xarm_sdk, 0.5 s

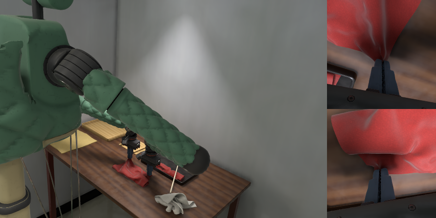R 593 -151 25, 0 0 -100, -4 100 0, 2. L 606 36 46, 0 0 -100, -15 99 0, 2. Base. Camera -443 -1088 957, 71 60 -35, 67 -74 9
right.set_servo_cartesian([592.7, -151.0, 24.8, 179.8, -0.1, -177.4])
right.set_gripper_position(14)
left.set_servo_cartesian([606.1, 35.7, 46.1, 179.8, -0.1, -171.3])
left.set_gripper_position(17)
base.move(0.0, 0.0, 0.0)

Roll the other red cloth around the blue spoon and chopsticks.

right.set_servo_cartesian([602.5, -166.3, 49.9, 180.0, -0.1, -184.5])
right.set_gripper_position(22)
left.set_servo_cartesian([605.0, 35.6, 53.8, 179.8, -0.1, -171.3])
left.set_gripper_position(23)
base.move(-0.1, 0.0, 0.0)
